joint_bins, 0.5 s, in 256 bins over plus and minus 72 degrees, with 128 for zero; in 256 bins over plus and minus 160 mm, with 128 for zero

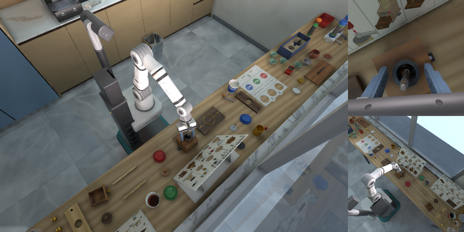R joints 84 6 118 -16 36 -143, 73 -485 101, -13 -36 -92, -94 34 0, 62. Torso joints 301. Base. Camera -309 -801 1212, 32 38 -87, 77 -64 1

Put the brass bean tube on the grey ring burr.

128 125 119 132 139 123 195 128 128 128 128
